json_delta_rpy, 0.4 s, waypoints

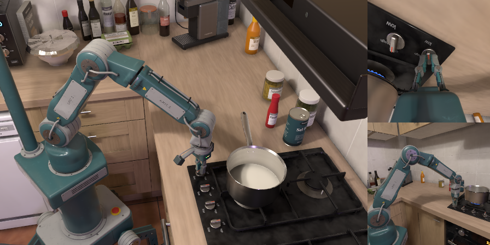R 273 -454 943, 0 0 -100, 7 100 0, 9. Camera -328 -980 1823, 54 54 -65, 71 -70 0

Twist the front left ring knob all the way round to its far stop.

{"arm": {"position": {"x": -0.1, "y": -0.2, "z": 0.4}, "rotation": {"roll": 0.1, "pitch": 0.0, "yaw": -0.5}, "grip": 0.37}}
